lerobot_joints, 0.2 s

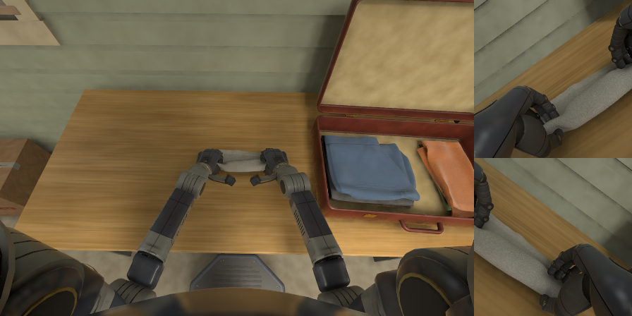R joints -4 -2 -8 80 3 -27 5, 493 -97 821, 22 14 -97, 97 11 23, 33, tips 15 23 124, 21 71 125, 4 71 125, -12 70 122, -28 72 109. L joints -20 -2 3 80 -7 -28 18, 487 78 822, 20 -14 -97, -97 9 -22, 17, tips 16 -34 122, 21 -66 124, 4 -68 124, -13 -65 121, -28 -67 109. Torso joints 717. Base. Head 1 60. Camera 99 1 1561, 50 1 -87, 2 -100 0
{"right_j1.pos": -3.8, "right_j2.pos": -2.3, "right_j3.pos": -7.9, "right_j4.pos": 79.9, "right_j5.pos": 2.6, "right_j6.pos": -26.7, "right_j7.pos": 4.8, "right_grip.pos": 34, "right_thumb_x.pos": 15.2, "right_thumb_y.pos": 22.7, "right_thumb_z.pos": 124.4, "right_index_x.pos": 21.0, "right_index_y.pos": 70.9, "right_index_z.pos": 125.3, "right_middle_x.pos": 4.0, "right_middle_y.pos": 70.7, "right_middle_z.pos": 125.0, "right_ring_x.pos": -12.5, "right_ring_y.pos": 69.9, "right_ring_z.pos": 121.6, "right_little_x.pos": -27.5, "right_little_y.pos": 72.2, "right_little_z.pos": 109.1, "left_j1.pos": -20.1, "left_j2.pos": -2.2, "left_j3.pos": 3.0, "left_j4.pos": 80.4, "left_j5.pos": -7.0, "left_j6.pos": -28.3, "left_j7.pos": 18.2, "left_grip.pos": 18, "left_thumb_x.pos": 16.2, "left_thumb_y.pos": -34.4, "left_thumb_z.pos": 122.2, "left_index_x.pos": 21.1, "left_index_y.pos": -65.5, "left_index_z.pos": 124.4, "left_middle_x.pos": 4.2, "left_middle_y.pos": -67.8, "left_middle_z.pos": 124.4, "left_ring_x.pos": -12.8, "left_ring_y.pos": -65.2, "left_ring_z.pos": 121.4, "left_little_x.pos": -27.5, "left_little_y.pos": -67.1, "left_little_z.pos": 109.3, "t1.pos": 716.6, "forward.pos": 0.0, "left.pos": 0.0, "turn_left.pos": 0.0, "pan.pos": 1.0, "tilt.pos": 60.1}

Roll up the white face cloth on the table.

{"right_j1.pos": -3.8, "right_j2.pos": -1.0, "right_j3.pos": -7.8, "right_j4.pos": 79.5, "right_j5.pos": 3.2, "right_j6.pos": -29.6, "right_j7.pos": 4.7, "right_grip.pos": 18, "right_thumb_x.pos": 16.2, "right_thumb_y.pos": 36.0, "right_thumb_z.pos": 121.3, "right_index_x.pos": 21.0, "right_index_y.pos": 64.7, "right_index_z.pos": 123.8, "right_middle_x.pos": 4.1, "right_middle_y.pos": 67.1, "right_middle_z.pos": 124.0, "right_ring_x.pos": -12.5, "right_ring_y.pos": 65.6, "right_ring_z.pos": 121.6, "right_little_x.pos": -27.5, "right_little_y.pos": 67.6, "right_little_z.pos": 109.0, "left_j1.pos": -19.9, "left_j2.pos": -1.0, "left_j3.pos": 3.3, "left_j4.pos": 80.0, "left_j5.pos": -5.0, "left_j6.pos": -30.8, "left_j7.pos": 16.4, "left_grip.pos": 0, "left_thumb_x.pos": 16.1, "left_thumb_y.pos": -40.2, "left_thumb_z.pos": 121.1, "left_index_x.pos": 21.1, "left_index_y.pos": -62.4, "left_index_z.pos": 123.9, "left_middle_x.pos": 4.2, "left_middle_y.pos": -65.8, "left_middle_z.pos": 124.3, "left_ring_x.pos": -12.8, "left_ring_y.pos": -63.5, "left_ring_z.pos": 121.4, "left_little_x.pos": -27.5, "left_little_y.pos": -66.0, "left_little_z.pos": 109.3, "t1.pos": 716.4, "forward.pos": 0.1, "left.pos": -0.1, "turn_left.pos": 0.0, "pan.pos": 1.1, "tilt.pos": 59.9}
